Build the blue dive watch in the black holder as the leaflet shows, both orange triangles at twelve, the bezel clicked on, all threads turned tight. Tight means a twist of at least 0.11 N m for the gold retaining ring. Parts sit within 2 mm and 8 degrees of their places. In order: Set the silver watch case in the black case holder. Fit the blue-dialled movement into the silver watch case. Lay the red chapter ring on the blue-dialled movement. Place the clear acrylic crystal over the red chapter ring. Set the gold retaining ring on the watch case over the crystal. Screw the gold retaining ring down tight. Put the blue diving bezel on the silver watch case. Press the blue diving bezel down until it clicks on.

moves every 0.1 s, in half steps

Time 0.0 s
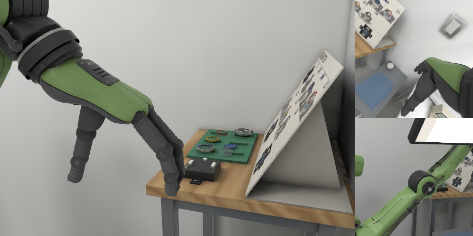C515 R485535336500600500599500487096t515488623i521606624m504606625r487607622e408535350

hold
Rm500498500
Ri498500500m500481499r500489501
Ri496500500m500456485r500458494
Ri495500500m502446462r502437467
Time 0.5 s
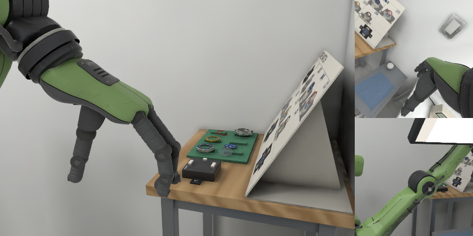C515 R485535336500600500599500487091t515488623i519605624m504582622r487588622e408535350

Rm502461457r503452448
Ri498500500m502484471r502481459
Rr501497481
Rm500499494r500499493
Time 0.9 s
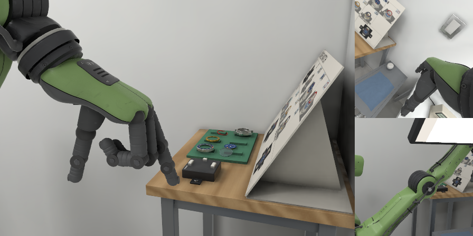C515 R485535336500600500599500487071t515488623i515605624m506543579r490540571e408535350

Rt500501500i500499500m500500495r500500495
R507494504499500494500t500509501i500491501
R516486513495502485500t500514501i500488501
R517484521493502478500t500514499i500485495
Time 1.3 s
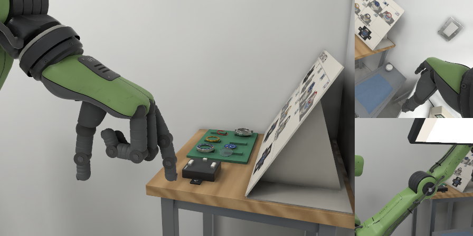C515 R486533337505600499599495487058t515497624i515596625m506543574r490540566e411538351

R513494523492502476500t500512493i500486489
R505496525494502472500t500513485i500487484
R494502527495502471500t501510485i501490488
R487510530495500468500t501509490i501497494
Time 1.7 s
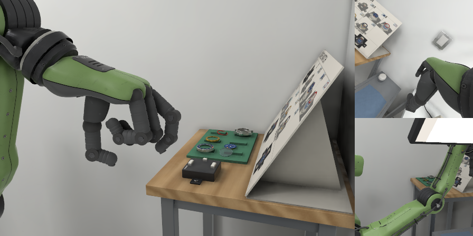C515 R488532342524597494596475486031t516514611i516577609m506543574r490540566e423557352

R479516529494500465500t500504496i500497499
R470520531495500463500t500503498i500498500
R462524532495498463500t500503499i500497499
R456530531495498463500t500501500i500499500
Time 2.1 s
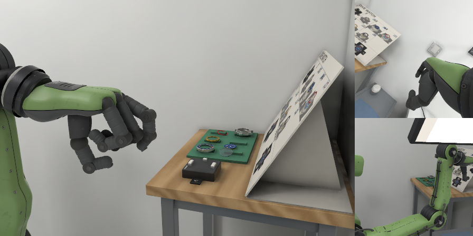C515 R483536348549587490586450488024t516519606i516574607m506543574r490540566e430578354

R447536530498498463500t500503499i501495499m500500499r500500499
R441540531498496463500t500499500i500500501m500500501r500500499
R437542530498496463500t500499500i500501500m500500501r501500500
R445536526496496469500r500500501
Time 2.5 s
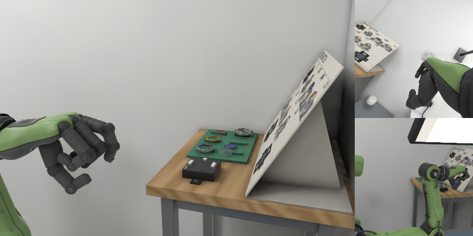C515 R472544354571570490569429491023t516520606i517573608m506543575r490540566e431599356

R467520514499498483500i500501500
hold
R501500503500500500500
R502500501
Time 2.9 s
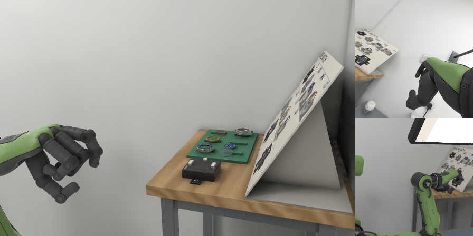C515 R468546356576564491564423492024t516520606i517574608m506543575r490540566e431604357

hold
hold
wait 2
Re499500502
hold
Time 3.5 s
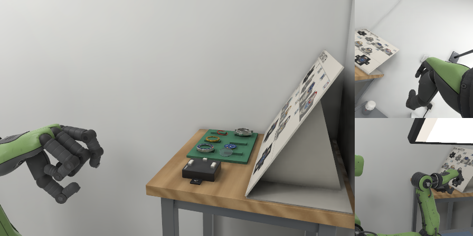C515 R469546356576564490564423492024t516520606i517574608m506543575r490540566e431604357

Re497502501
R500502500e497502501
Re496502499
R500502500e494502501
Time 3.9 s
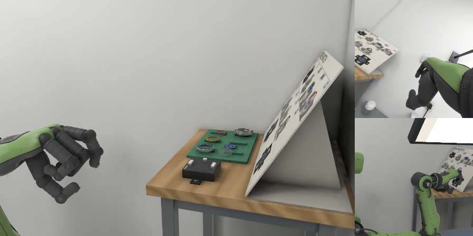C515 R469546356576564490564423492024t516520606i517574608m506543575r490540566e430605357

Re494502501
Re494502501
Re494502501
Re492502502
